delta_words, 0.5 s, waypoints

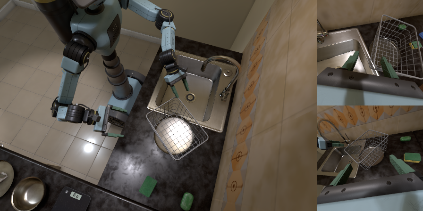R -172 815 271, 87 49 -3, -8 8 -99, 110. L 128 890 477, 40 69 -61, -81 -5 -59, 64. Camera 1905, 0 91 41, 100 0 0

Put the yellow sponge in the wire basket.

R right 25 down 82 near 83 cw 11 tipleft 4 L right 8 up 23 away 50 tipaway 3 ccw 3 tipright 1 open 5
